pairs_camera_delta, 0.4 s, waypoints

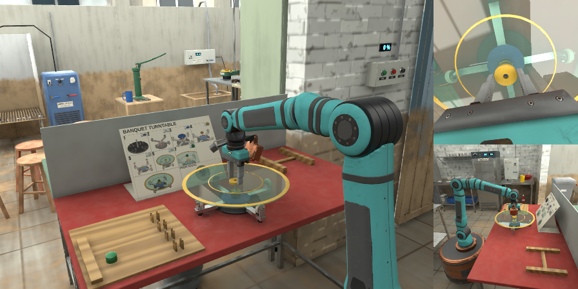R 70 127 1303, 2 95 31, -54 -25 81, 48. Camera 626, -3 -95 -30

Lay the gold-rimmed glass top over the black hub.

position x=+1 y=+12 z=+4 grip=-17
